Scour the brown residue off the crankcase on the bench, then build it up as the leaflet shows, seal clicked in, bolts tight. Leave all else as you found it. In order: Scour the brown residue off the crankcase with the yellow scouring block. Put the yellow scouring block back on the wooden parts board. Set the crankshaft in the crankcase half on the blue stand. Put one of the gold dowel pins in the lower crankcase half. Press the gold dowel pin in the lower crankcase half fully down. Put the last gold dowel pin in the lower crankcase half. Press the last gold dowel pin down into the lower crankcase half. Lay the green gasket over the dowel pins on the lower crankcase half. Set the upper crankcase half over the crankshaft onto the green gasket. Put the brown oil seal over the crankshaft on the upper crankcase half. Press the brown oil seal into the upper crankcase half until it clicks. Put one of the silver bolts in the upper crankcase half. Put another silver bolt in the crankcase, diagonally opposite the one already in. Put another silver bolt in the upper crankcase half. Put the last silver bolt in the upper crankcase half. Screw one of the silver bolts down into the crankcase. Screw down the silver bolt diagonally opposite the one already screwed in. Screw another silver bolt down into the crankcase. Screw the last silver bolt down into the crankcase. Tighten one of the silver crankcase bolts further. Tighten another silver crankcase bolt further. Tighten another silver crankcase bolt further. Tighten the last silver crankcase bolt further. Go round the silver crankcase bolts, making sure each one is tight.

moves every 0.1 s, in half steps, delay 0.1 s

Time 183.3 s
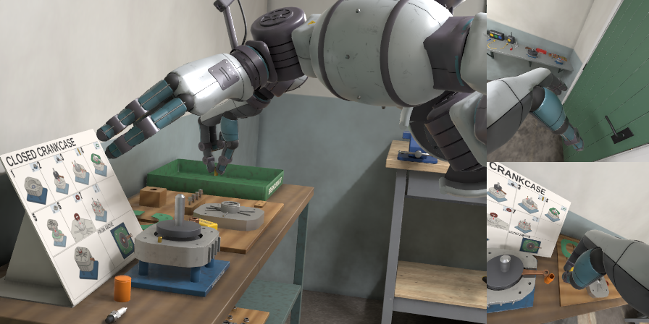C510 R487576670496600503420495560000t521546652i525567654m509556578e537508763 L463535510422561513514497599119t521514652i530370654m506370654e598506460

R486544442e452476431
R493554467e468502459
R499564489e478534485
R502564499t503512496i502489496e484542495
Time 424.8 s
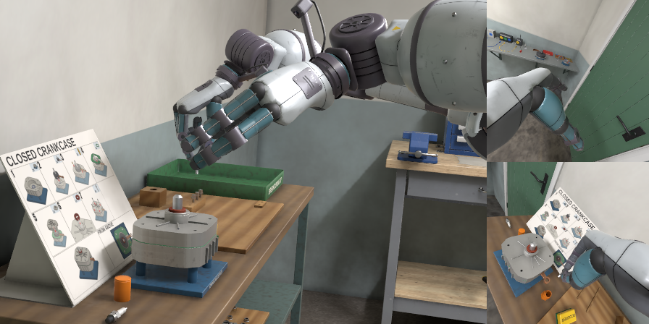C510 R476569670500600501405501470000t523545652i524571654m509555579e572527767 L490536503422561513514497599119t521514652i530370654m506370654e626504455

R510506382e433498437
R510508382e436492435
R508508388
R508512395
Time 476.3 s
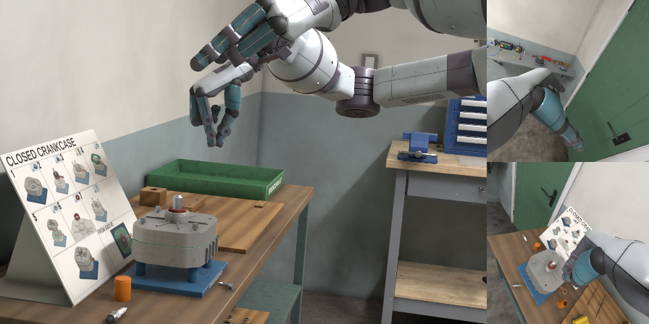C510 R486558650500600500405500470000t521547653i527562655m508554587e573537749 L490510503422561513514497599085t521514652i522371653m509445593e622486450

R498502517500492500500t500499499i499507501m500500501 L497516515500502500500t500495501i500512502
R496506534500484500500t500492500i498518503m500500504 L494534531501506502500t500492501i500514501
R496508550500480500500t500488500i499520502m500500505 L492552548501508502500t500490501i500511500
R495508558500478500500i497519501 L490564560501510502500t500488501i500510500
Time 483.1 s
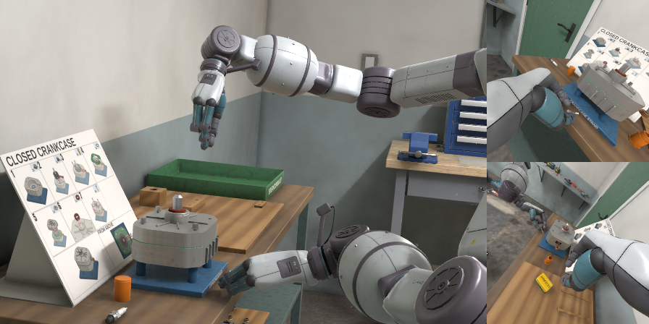C510 R480569714500600500471500404010t521537654i524581655m508554593e590537764 L501625622439550562571500570006t522461652i524424654m509446592e581589499

L504508500518492520500t500500501i499500500m500499500e565550519
L504506500520490523500t499510503i498489503m500499503e574556525
L503506501521488525500e575556532
L505508502520490523500e579556539
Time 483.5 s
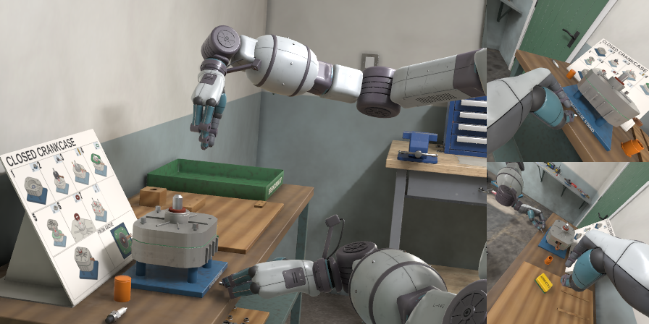C510 R480568714499600500471500404010t521537654i524581655m508554593e590537764 L501625622431535563567500574001t522458652i524427653m509445591e593598503

L504504503519490522500e598562549
L502504503514492517500i500499500e613564559
L502506499510494513500e608556559
L501502497506496506500e570532539
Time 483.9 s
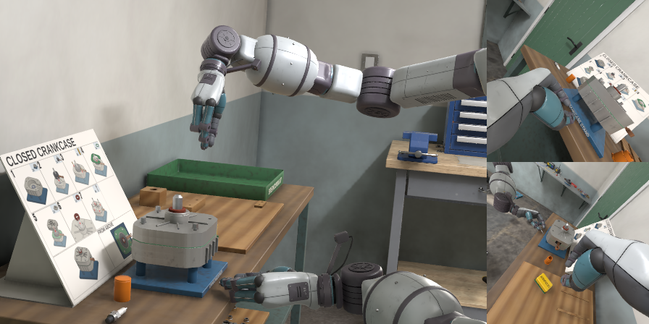C510 R480569714500600500471500404010t521537654i524581655m508554593e590537764 L501626623423518562563500578008t522462653i523422655m509445593e611610512

hold
hold
L499502498
hold
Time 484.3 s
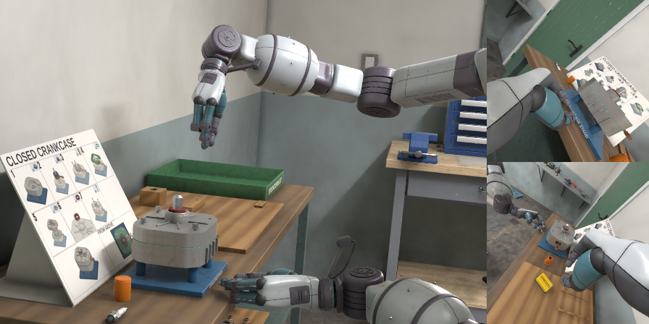C510 R480568714499600500471500404010t521537654i524581655m508554593e590537765 L502626622422514561561500579008t522462653i524422655m509445593e620614517

hold
hold
L501498502
hold
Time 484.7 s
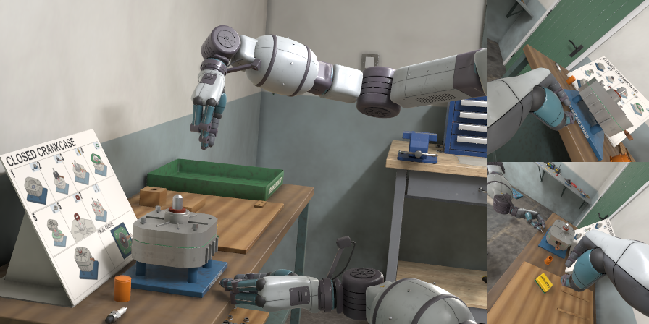C510 R480568714500600500471500404010t521537654i524581655m508554593e590537764 L502626622422514561561500579008t522462653i524422655m509445593e620614517

hold
hold
L500502500
L501504502
L501506502e510506510
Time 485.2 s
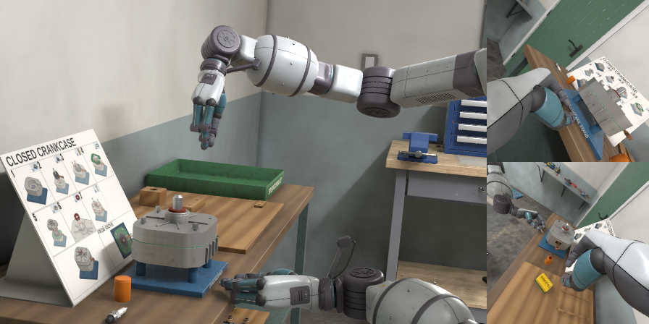C510 R480569714500600500471500404010t521537654i524581655m508554593e590537764 L502626622422514561561500579008t522462653i524422655m509445593e620614517

L499508503e514508513
L501508502e513506511
L501508502e511504508
L498498501e497500499
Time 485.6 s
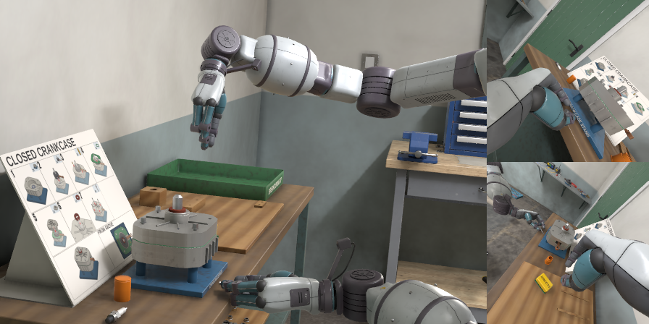C510 R480569714500600500471500404010t521537654i524581655m508554593e590537764 L502627623422514561561500579008t522462653i524422655m509445593e622615519

Le493498495
L497496499
hold
hold
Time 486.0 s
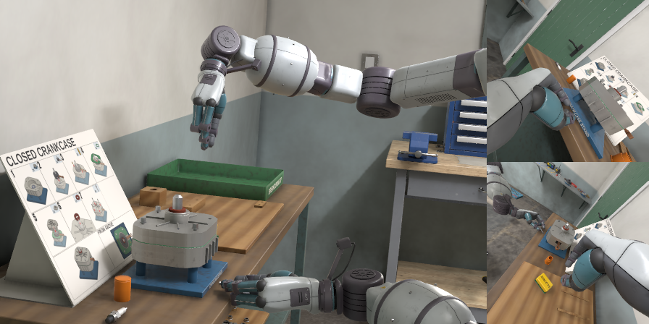C510 R480569714500600500471500404010t521537654i524581655m508554593e590537765 L502627623422514561561500579008t522462653i524422655m509446593e622615518

R500502500
L500500500500496500500
L501500502499492498500
L502500503499488498500
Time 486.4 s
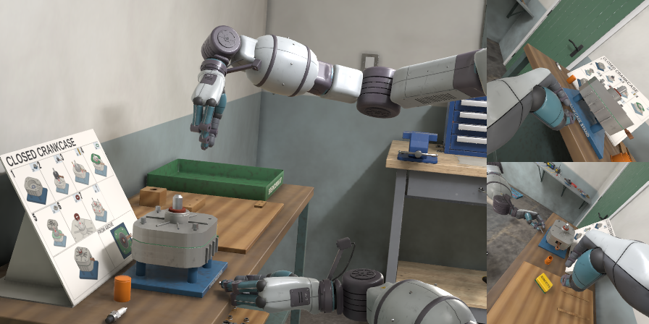C510 R480569714500600500471500404010t521537654i524581655m508554593e590537765 L502627623421514560560500580008t522462653i524422655m509446593e622615519

L502498503497486499500
L504498503497486499500
L502498503498488497500
L501500502499490498500
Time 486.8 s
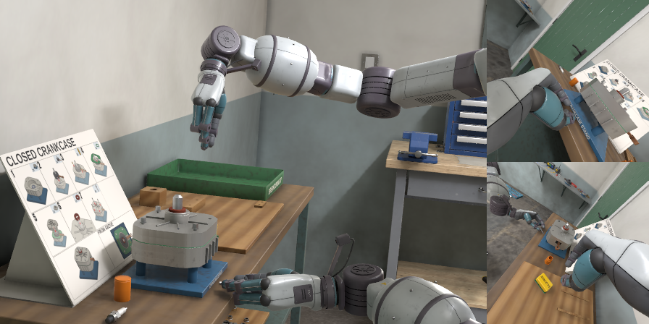C510 R480569714500600500471500404010t521537654i524581655m508554593e590537765 L502627623417516554554500584009t522462653i524422655m509445593e624618525

hold
L500500500500498500500
hold
hold
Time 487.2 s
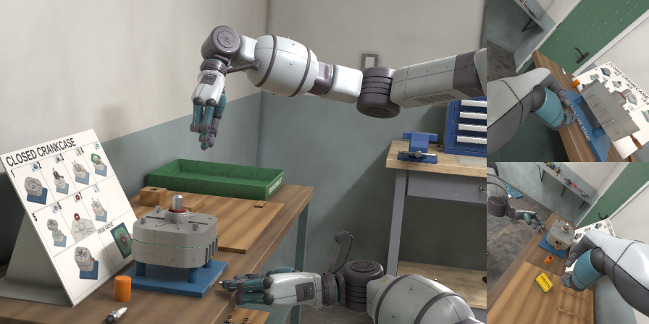C510 R480569714500600500471500404010t521537654i524581655m508554593e590537764 L502627623414517549550500587009t522462653i524422655m509445593e625619528

hold
hold
hold
L500502500
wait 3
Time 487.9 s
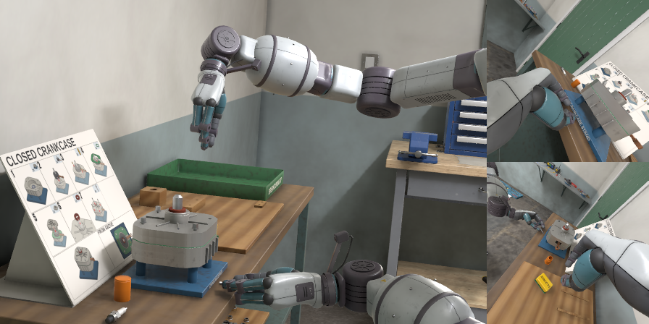C510 R480569714500600500471500404010t521537654i524581655m508554593e590537765 L502627623414517549550500587009t522462653i524422655m509445593e625619528

L500502500
L500504500
L500506500
L500506500
L500508500
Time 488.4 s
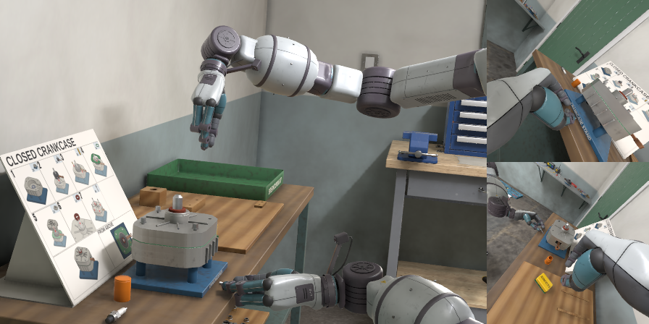C510 R480569714500600500471500404010t521537654i524581655m508554593e590537765 L502628623414517549550500587009t522462653i524422655m509445593e625619528

L500508500
L500508500
L500508500t498500500
L500500500
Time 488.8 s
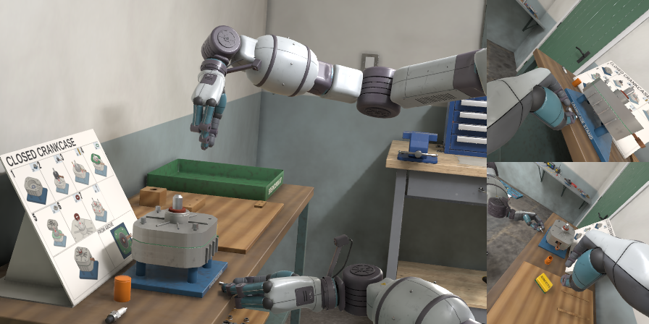C510 R480569714500600500471500404010t521537654i524581655m508554593e590537764 L502629623414517549550500587008t524462653i524422655m509445593e626619529

Lt496501500
hold
Lt496501500
hold
Lt496501500
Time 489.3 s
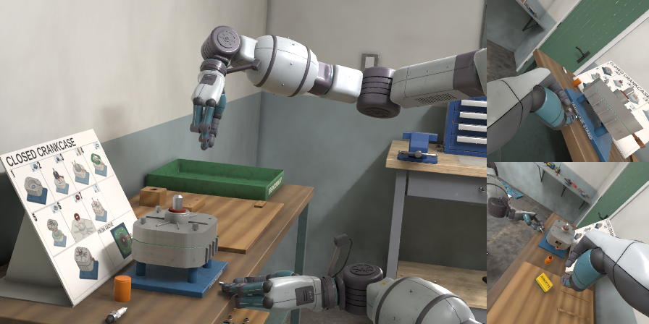C510 R480569714500600500471500404010t521537654i524581655m508554593e590537764 L502629623414517549550500587008t523462653i524422655m509445593e626619529

Lt495501500
hold
L500504500t497500500
Lt498496500i500504500
Lt499496500
Lt498496500
L499502498t498495500i501504501
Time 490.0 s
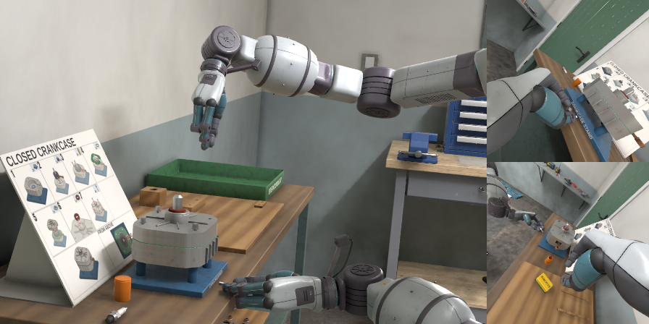C510 R480569714500600500471500404010t521537654i524581655m508554593e590537765 L502629623414517549550500587005t524461654i524425655m509445593e626619529

Lt498495500
Lt498494499i501505500
Lt497498499i500505499
Lt498495498i501506498m500500499
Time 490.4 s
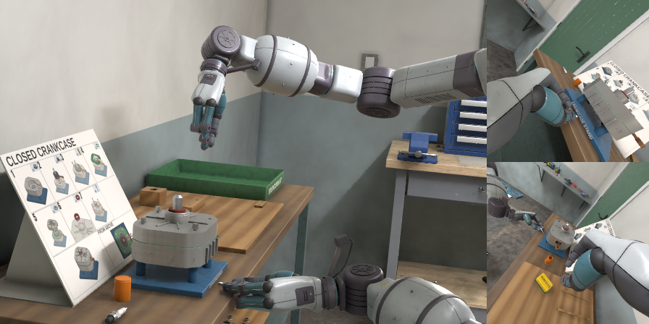C510 R480569714500600500471500404010t521537654i524581655m508554593e590537765 L502629623414517549550500587001t524458654i524428656m509445593e626619529

Lt498492497i501508497m500500496
Lt498490497i501509497
Lm500500496
Lm500500496
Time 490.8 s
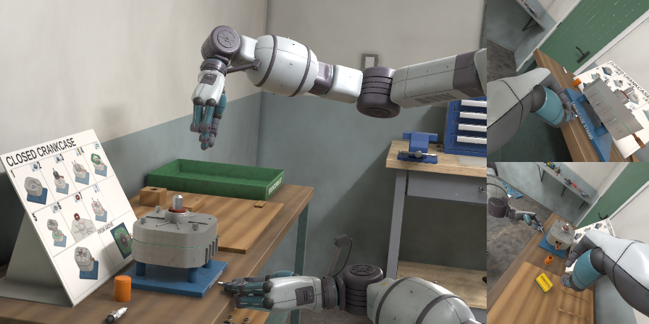C510 R480569714500600500471500404010t521537654i524581655m508554593e590537765 L502629623414517549550500587000t524457653i524429655m509445590e626619529

Lm500500496
hold
Lt499491498m500500496
L500500500
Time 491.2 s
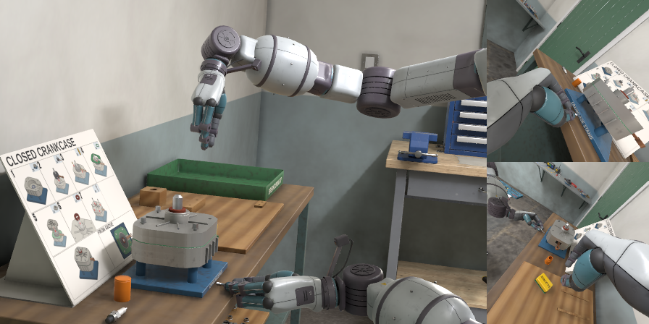C510 R480569714500600500471500404010t521537654i524581655m508554593e590537765 L502629623414517549550500587000t524457653i524430655m509445585e626619529

L500498500m500500496
L499494498
L499490498t499493498i501506498m500500497
L500490500t500495498i501504499m500499498
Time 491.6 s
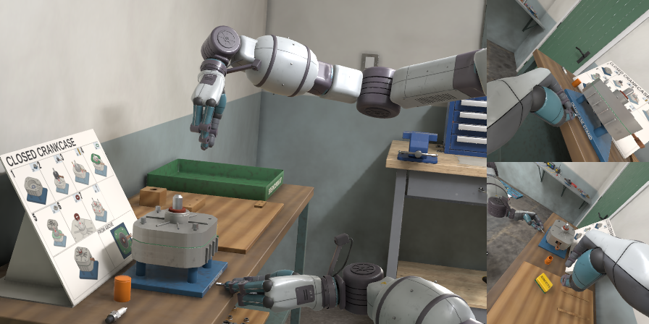C510 R480569714500600500471500404010t521537654i524581655m508554593e590537765 L502628623414517549550500587000t522456653i524430655m509445581e626619529

Lt501496499i501503499m500500501
Li500503499m500500503
Lm500501504
hold
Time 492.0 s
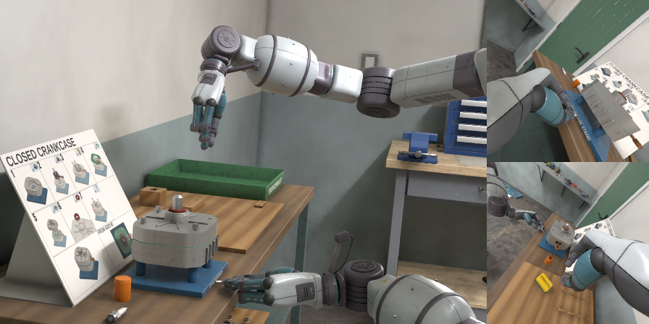C510 R480569714500600500471500404010t521537654i524581655m508554593e590537765 L502627623414517549550500587000t522456653i524429655m509445582e626619529

hold
L500498500
L502494499
L503492498
L503494498
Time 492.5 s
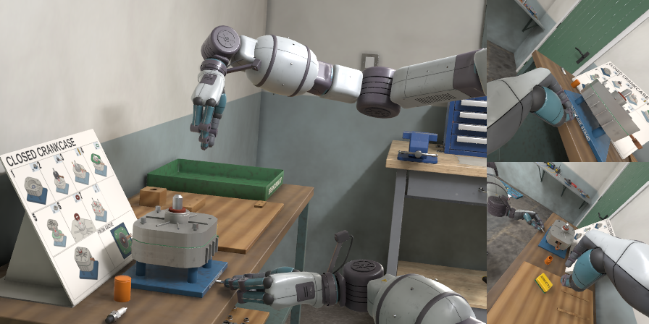C510 R480569714500600500471500404010t521537654i524581655m508554593e590537765 L502626623414517549550500587000t522456653i524429655m509446584e626619529

hold
hold
hold
L498496501496504497500
L497490502491506496500
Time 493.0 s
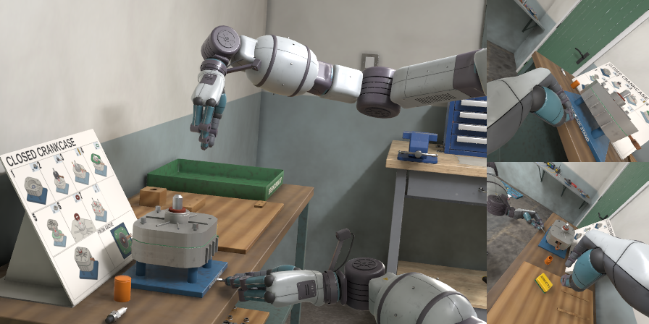C510 R480569714500600500471500404010t521537654i524581655m508554593e590537765 L503626623414517549550500587000t522456653i524429655m509446584e626619528

L496486500488508495500
L497488502487510493500
L497486502486510492500
L497484502484510493500
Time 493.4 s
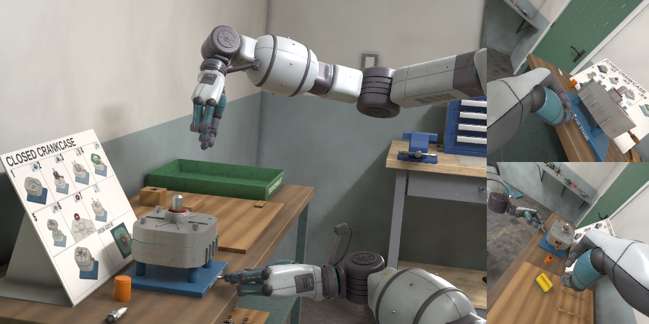C510 R480569714500600500471500404010t521537654i524581655m508554593e590537765 L502624623418523552554504584000t522456653i524429655m509446584e624618525

L497482502485510494500e474486473
L497480502487512493500
L495476503484514493500
L495472503481514490500
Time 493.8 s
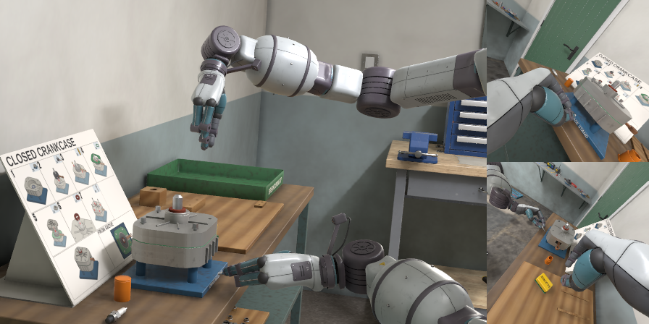C510 R480569714500600500471500404010t521537654i524581655m508554593e590537765 L502621624423533555560510579000t522456653i524429655m509446584e619615520

L495462503478516489500
L494448506474520487500t502495499i501504499e439470465
L493440508472522486500e425464464
L491438509469522485500e417460471
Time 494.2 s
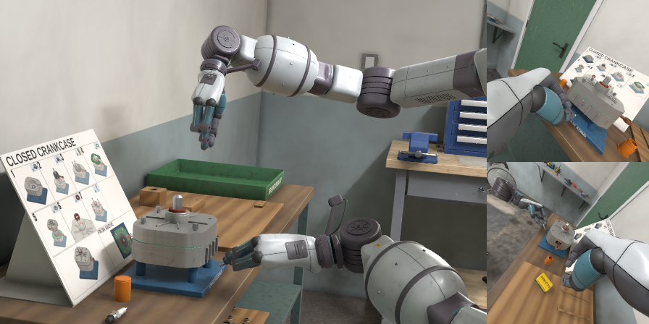C510 R480569714500600500471500404010t521537654i524581655m508554593e590537765 L501614625432547557570516570000t522456653i524429655m509446584e611611514

L492440514469524485500t501495498i500506498e416460480
L490440515468524484500t501494498m500499498e413458487
L489442517470524483500t501493498i501507498m500499497e411458497
L487444518471524484500t501492498i501508498e409458505
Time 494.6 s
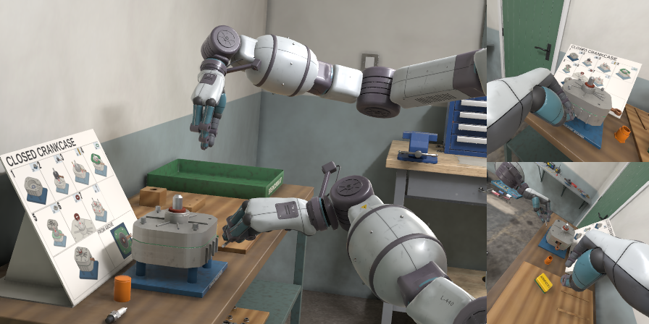C510 R480569714500600500471500404010t521537654i524581655m508554593e590537765 L500602627447565554582522554000t523456653i524429655m509445583e594603510

L487448521471524484500t501491497i501509497m500500497e407458513
L485450522469522485500e407458522
L482448526469522485500e407454531
L482456526471522484500m500499499
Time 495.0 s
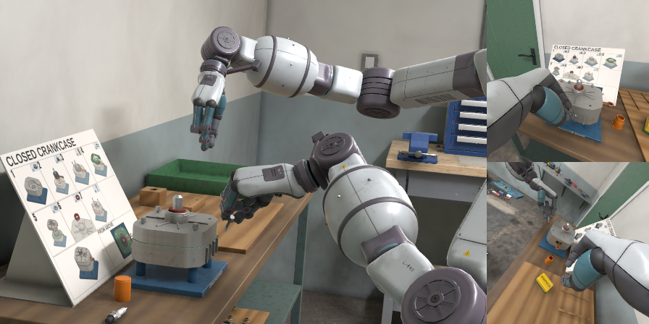C510 R480569714500600500471500404010t521537654i524581655m508554593e590537765 L498592631463580546591522535000t523456653i524430655m509445580e576595512

L483468523473520485500
L485474522475518489500
L485480522478516489500t501493498i501506498
L485484522481514490500t501494498
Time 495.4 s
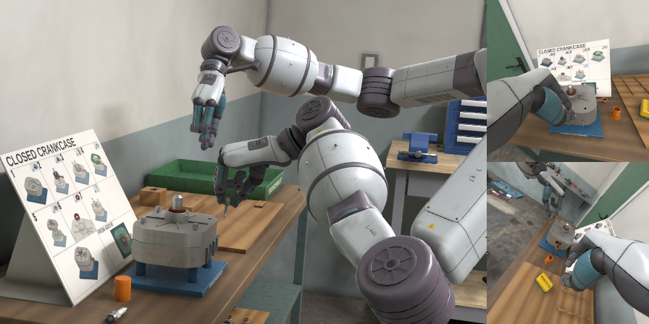C510 R480569714500600500471500404010t521537654i524581655m508554593e590537764 L495585635476591534597518518000t523456653i524430655m509444579e561587519

L484488520483514489500t500497499i500503499m500501501
L485490522481514490500m500501503
L482492521481514490500t501496499m500501504
L483494523482514492500
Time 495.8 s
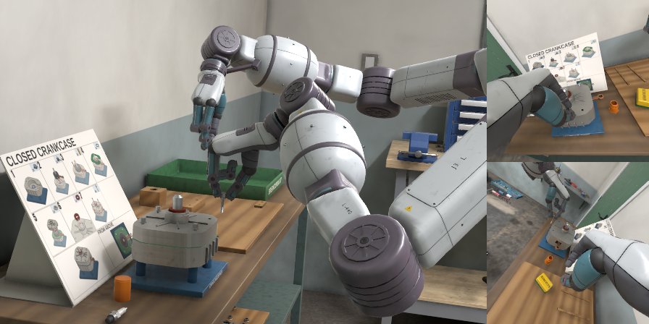C510 R480569714500600500471500404010t521537654i524581655m508554593e590537764 L492583639486596523599513506000t523456653i524429655m509445580e551582526

L483496523482514492500t500496499m500500502
L483498523482514492500
L483498523483512491500m500500501e464470534
L483500523483512491500
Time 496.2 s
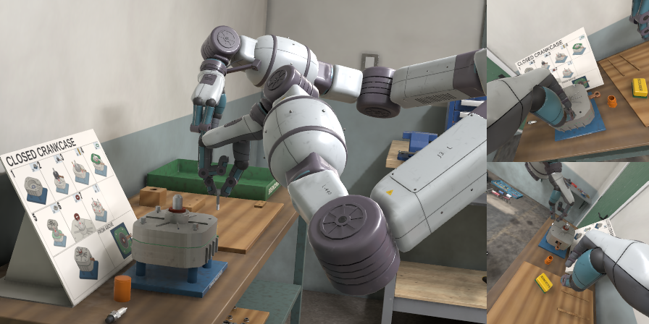C510 R480569714500600500471500404010t521537654i524581655m508554593e590537764 L489582644494599511600507495000t523456653i524429655m509445583e544577533

L486498519484510493500
L490500515488508495500
L495500507
L498500501499502498500
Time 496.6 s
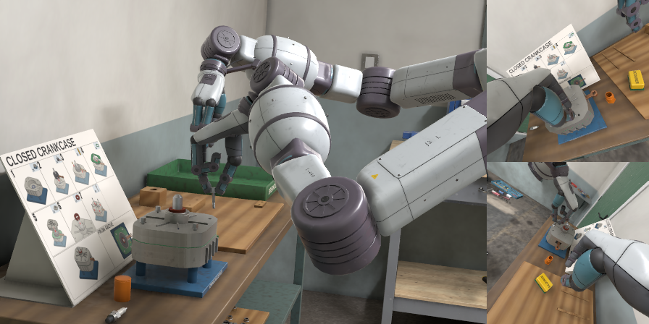C510 R480569715500600500471500404010t521537654i524581655m508554593e590537765 L487582647500600500599500487000t523456653i524429655m509445584e538572540

hold
hold
hold
L500502500502500503500
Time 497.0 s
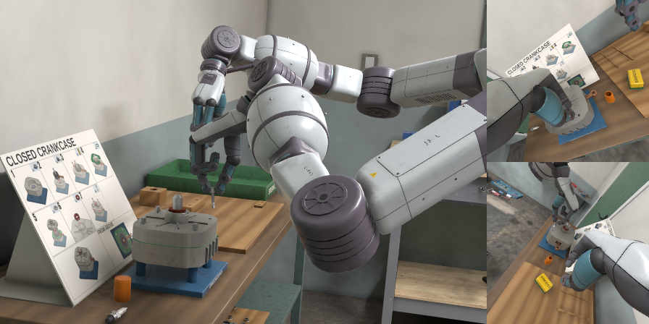C510 R480569714500600500471500404010t521537654i524581655m508554593e590537765 L487582647500600500599500486000t523456653i524429655m509445584e538571540

L498504501503500505500
L500506500505500504500
L500506500505500504500
L499506498503500505500
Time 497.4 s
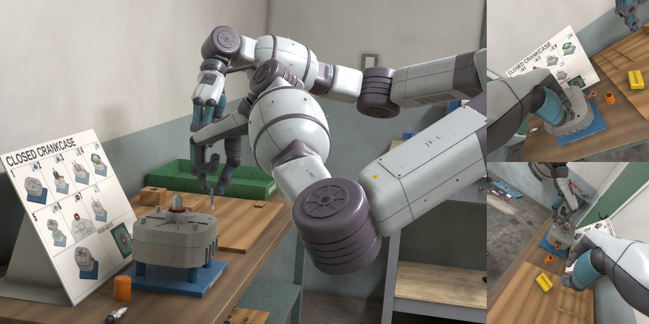C510 R480569714500600500471500404010t521537654i524581655m508554593e590537765 L486583648498600502599502486000t523456653i524429655m509445584e539572539

L497508499503500505500
L498508501506500506500
L500508500
L500506500502500503500
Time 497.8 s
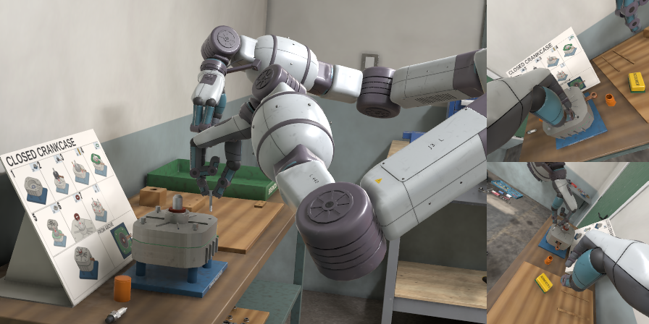C510 R480569714500600500471500404010t521537654i524581655m508554593e590537765 L486584648494600504599506486000t523456653i524429655m509445584e540574537

L500506500
L500510500
L500512500
hold
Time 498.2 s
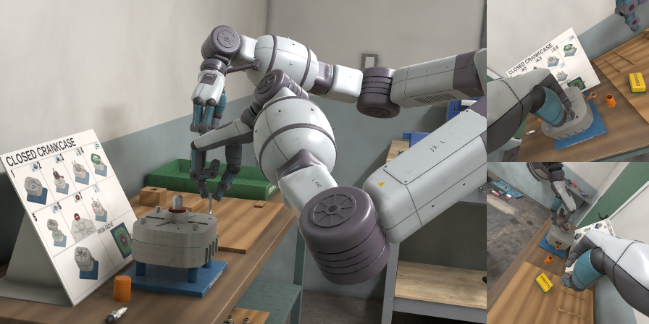C510 R480569714500600500471500404010t521537654i524581655m508554593e590537765 L486586647493600505599508486000t523456653i524429655m509445584e542575536

hold
hold
hold
L500504500
L500508500
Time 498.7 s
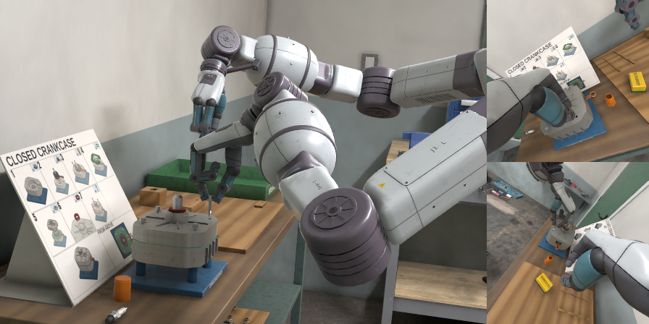C510 R480569714500600500471500404010t521537654i524581655m508554593e590537765 L486587647493600505599508486000t523456653i524429655m509445584e542575536

L500510500
L500510500
L500510500
L500512500
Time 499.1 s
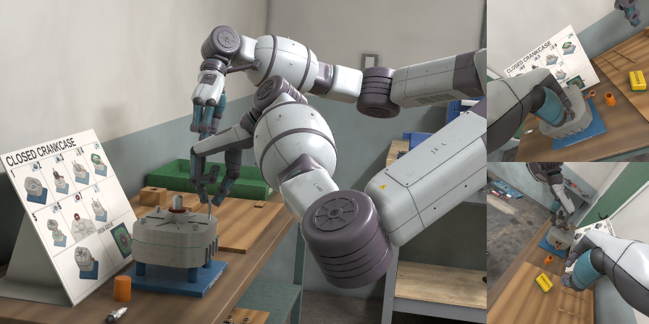C510 R480569714500600500471500404010t521537654i524581655m508554593e590537765 L486589647493600505599508486000t523456653i524429655m509445584e542576536

L501512502
L500512500
L500512500
L500512500
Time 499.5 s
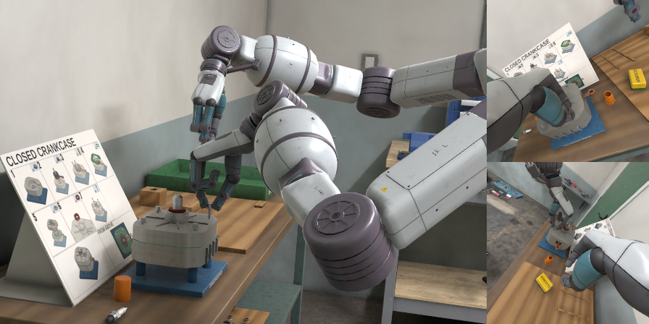C510 R480569714500600500471500404010t521537654i524581655m508554593e590537765 L486591648493600505599508486000t523456653i524429655m509445584e543577535

L500512500
L500512500
L500512500
L500512500
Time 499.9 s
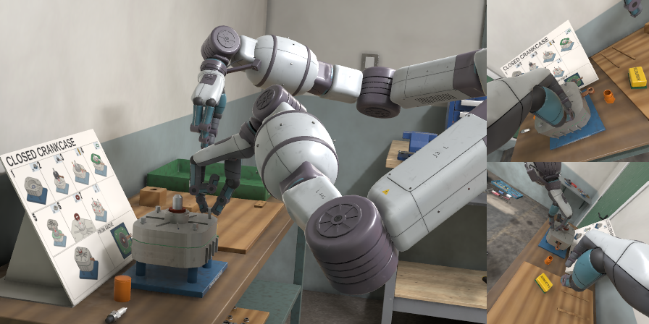C510 R480569714500600500471500404010t521537654i524581655m508554593e590537765 L486594648493600505599508486000t523456653i524429655m509445584e544578535

hold
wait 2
Lt500497499i500502499
Lt500499500i500501500
Lt500501500i500499500
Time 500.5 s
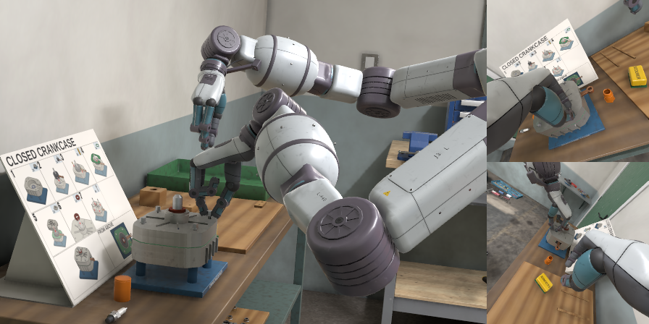C510 R480569714500600500471500404010t521537654i524581655m508554593e590537765 L486595648493600505599508486000t523456653i524429655m509445584e545579535

hold
Lt500501500i500499500
Lt500501500i500498500
Lt500504500i499496500
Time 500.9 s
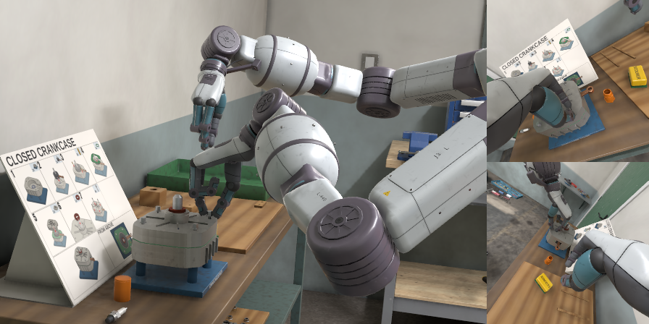C510 R480569714500600500471500404010t521537654i524581655m508554593e590537765 L486595648493600505599508486001t523458653i524428655m509445584e545579535

Lt500506500i499493500m500500503
Lt499505500m500501506
Lt499502500m500501506
Lm500501504
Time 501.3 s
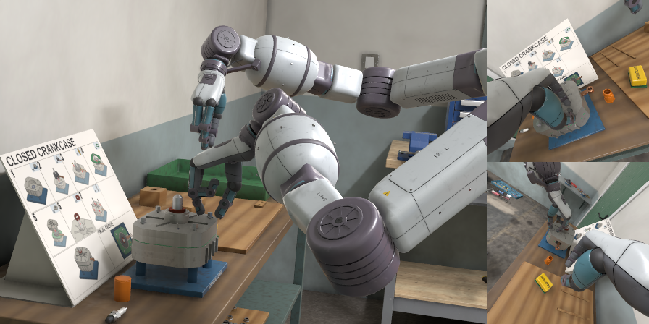C510 R480569714500600500471500404010t521537654i524581655m508554593e590537765 L486595648493600505599508486009t522463653i523421655m509446588e545579535

Lm500500503
Lm500500503
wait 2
L500488500t500501500i500499500e493490499
L500474500
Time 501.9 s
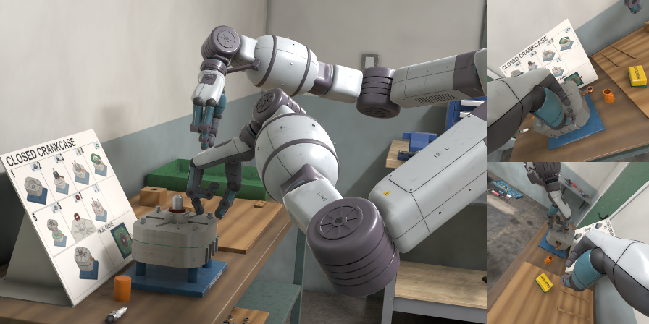C510 R480569714500600500471500404010t521537654i524581655m508554593e590537765 L486595648493600505599508486009t522463653i523421655m509446593e545579535

L500464500
L500466500t500502500i500499500
L501466497500498500500t499505500i499495500
L503460494503498501500t500508500i499492500
